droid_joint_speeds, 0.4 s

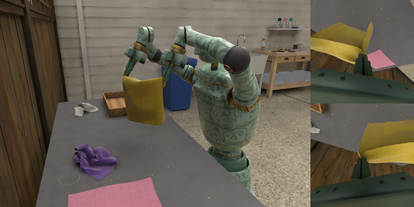R joints 136 15 -79 75 127 -118 66, 625 -52 343, 51 8 -85, -50 84 -23, 2. L joints 155 31 -91 106 150 -121 145, 488 122 339, 47 6 -88, -45 88 -18, 2. Torso joints 164. Base. Camera 843 1031 563, -30 -89 -33, -95 32 0

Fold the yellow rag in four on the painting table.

[0.06, 0.24, -0.05, 0.24, 0.35, -0.17, 0.00, 0.97, 0.09, -0.19, 0.03, 0.03, 0.22, 0.08, 0.25, 0.97, 0.000, 0.000, 0.000, 0.000]
